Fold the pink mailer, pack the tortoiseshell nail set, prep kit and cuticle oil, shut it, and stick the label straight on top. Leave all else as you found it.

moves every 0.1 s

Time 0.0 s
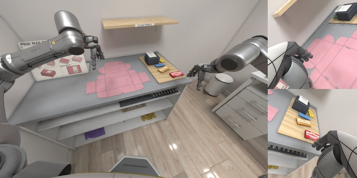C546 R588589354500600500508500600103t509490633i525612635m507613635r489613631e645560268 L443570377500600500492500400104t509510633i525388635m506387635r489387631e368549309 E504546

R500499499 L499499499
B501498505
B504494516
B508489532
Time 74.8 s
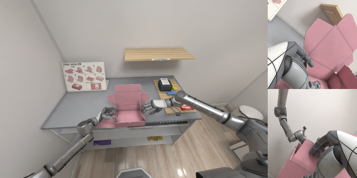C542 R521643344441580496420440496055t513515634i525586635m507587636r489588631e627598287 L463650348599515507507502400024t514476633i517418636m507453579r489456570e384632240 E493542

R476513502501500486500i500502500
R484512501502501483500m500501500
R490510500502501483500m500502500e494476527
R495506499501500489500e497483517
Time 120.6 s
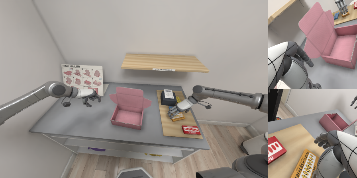C542 R586655345500600500403500477103t507477626i525626627m507626627r489627623e641561286 L430621348506600505422508438030t513481634i516417635m506453580r489457571e351576266 E493542

R499499499
hold
R499499499
R499498499
hold
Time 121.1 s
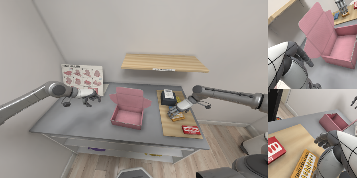C542 R585655345500600500403500477103t507477626i525626627m507626627r489627623e641561286 L430621348506600505422508438030t513481634i516417635m506453580r489457571e351576266 E493542

hold
hold
R502507495
R504515492
R504519493e497509504
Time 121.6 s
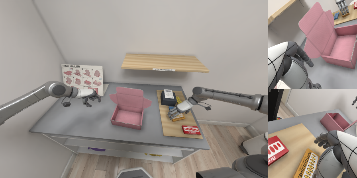C542 R586657344500600500403500477103t507477626i525626627m507626627r489627623e641562285 L430621348506600505422508438030t513481634i516417635m506453580r489457571e351576266 E493542

R502517497
R500510499
R499503499
hold
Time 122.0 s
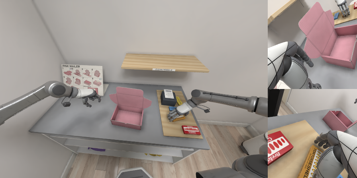C542 R587663343500600500403500477103t507477626i525626627m507626627r489627623e640564286 L430621348506600505422508438030t513481634i516417635m506453580r489457571e351576266 E493542

hold
R500499499
hold
Rt500504501i500496502m500497502r500497502
Rt501505502i500495503m500495503r500495503
Ri500495503m500495503r500495503
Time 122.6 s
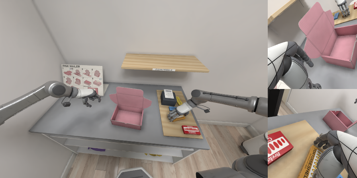C542 R587663343500600500403500477103t508480627i525622629m507622629r489623625e640564286 L430621348506600505422508438030t513481634i516417635m506453580r489457571e351576266 E493542

Rt500504502i500497502m500495503r500496503
Rt500503502i500496503m500496503r500496503
Rm500496503r500496503
Rt500499500i500496503m500496503r500495503
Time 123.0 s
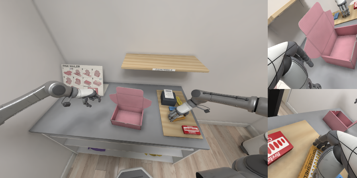C542 R587663343500600500403500477103t508483629i525619632m507618633r489619628e640564286 L430621348506600505422508438030t513481634i516417635m506453580r489457571e351576266 E493542

Rt500501500i500494503m500495503r500495503
Rt500504502i500494503m500494502r500495502
Rt501505503i500494502m500494501r500495501
Rt500505502i500495501m500494500r500495500
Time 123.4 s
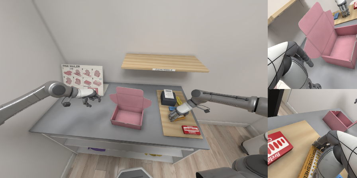C542 R587663343500600500403500477103t508486631i525612635m507611635r489612631e640564286 L430621348506600505422508438030t513481634i516417635m506453580r489457571e351576266 E493542

Ri500501500m500495500r500495500
Rt500501500i500498501m500499500r499494500
Rt500508503i500494502m500499501r500498501
Rt500513504i500490503m500497501r500497501
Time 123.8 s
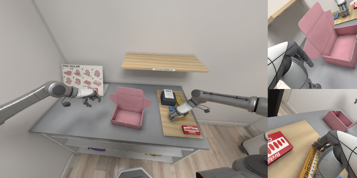C542 R587662343500600500403500477103t508485631i525611635m507610635r489609631e640564286 L430621348506600505422508438030t513481634i516417635m506453580r489457571e351576266 E493542

Rt500519504i500490502m500495501
Rt500519504i500492502r500498500
Rt500518504
Rt500516503i499492502
Rt500516503i499491502r500497501
Rt500516503
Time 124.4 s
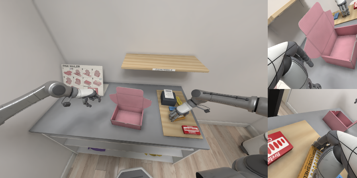C542 R587662343500600500403500477103t509488632i525610635m507609636r489609631e640564286 L430621348506600505422508438030t513481634i516417635m506453580r489457571e351576266 E493542

R498494499t499516503
R496484498t499516503
R484477497501502500500t499516503r500498500
R466477494502504501500t499516503
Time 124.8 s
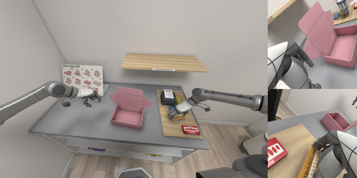C542 R582656342500600501402500479103t509488632i525610635m507609636r489609631e641561285 L430621348506600505422508438030t513481634i516417635m506453580r489457571e351576266 E493542

R452480492503506502500t499516503
R448481491504506502500t499516503r500497501
R447482492504506502500t499516503
R447483492503507502500t499516503e493503512
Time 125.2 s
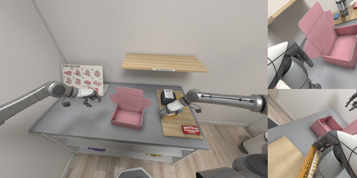C542 R561649340499600506401499487103t509488632i525610635m507609636r489609632e641559286 L430621348506600505422508438030t513481634i516417635m506453580r489457571e351576267 E493542

R446484493502507502500t499516503r500498500e491505516
R446484494503507501500t499516503e489513517
R445486495502507501500t499516503e486522519
R446487497502507501500t499516503
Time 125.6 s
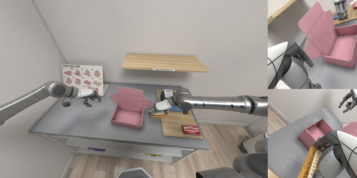C542 R539643338499600508400499498103t509488632i525610635m507609636r489609631e637564293 L430621348506600505422508438030t513481634i516417635m506453580r489457571e351576267 E493542

R446489499501507501500t499516503r500497501
R445491500500507500500t499516503
R445494501499507500500t499516503
R444496503499508500500t498516503r500498500
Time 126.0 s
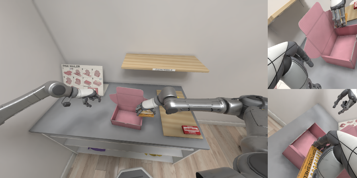C542 R516640339500600507400500508103t509488632i525610635m507609636r489609632e625577304 L430621348506600505422508438030t513481634i516417635m506453580r489457571e351576266 E493542

R445500505498508500500t498516503
R445503506498507500500t498516503
R446506508497506500500t498516503
R448509509496505501500t498516503r501497501
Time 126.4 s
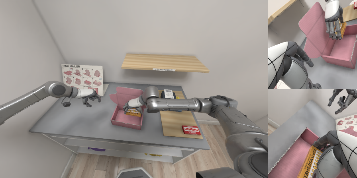C542 R494642342501600503402501518103t509488632i525610635m507609636r489609631e606590316 L430621348506600505422508438030t513481634i516417635m506453580r489457571e351576266 E493542

R459509507496504501500t498516503
R480505503t498516503i500492502
Rt498516503r500498500
Rt498516503
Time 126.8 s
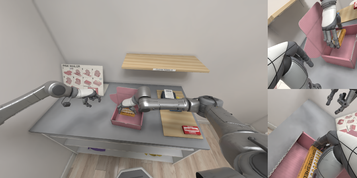C542 R486644344501600500402501520103t509488632i525610635m507609636r490609631e596595319 L430621348506600505422508438030t513481634i516417635m506453580r489457571e352576266 E493542

Rt498516503
Rt498515503i499492502
Rt498515503r500497501
R502500500t498515503
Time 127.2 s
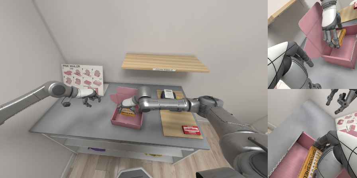C542 R486644344500600500402500520103t509488632i525610635m507609636r489609631e596595319 L430621348506600505422508438030t513481634i516417635m506453580r489457571e352576266 E493542

Rt498516503
Rt498516503r500498500
Rt498516503
Rt498516503
